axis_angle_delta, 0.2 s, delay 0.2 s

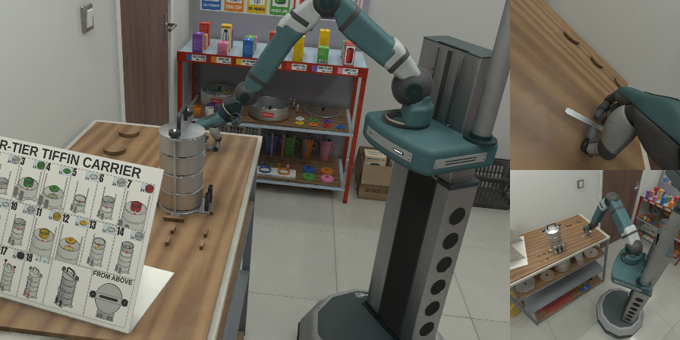R 573 -309 908, 6 -4 -100, 84 -54 7, 10, tips 18 28 106, 18 64 108, 6 43 74. Base. Camera 1083 1155 1620, -38 -81 -45, -91 40 6

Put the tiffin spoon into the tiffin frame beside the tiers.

position: 0.1 0.0 -0.2; rotation: -0.63 -0.64 0.44 0.1; gripper: 0.4; thumb: 0.0 0.3 0.1; index: 0.1 -0.7 0.0; middle: 0.0 0.0 0.0
base: 0.0 0.0 0.0
